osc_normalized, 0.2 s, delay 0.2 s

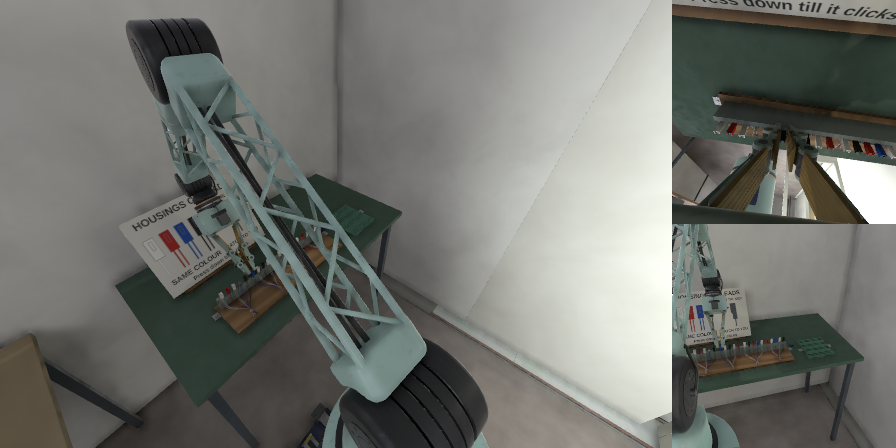R 680 -131 92, -58 1 -81, 0 -100 -1, 10. Camera 34 145 820, 49 -58 -64, -76 -64 0

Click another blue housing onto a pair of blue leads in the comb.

[-0.001, -0.001, 0.004, 0.000, 0.000, 0.000, 1.00]
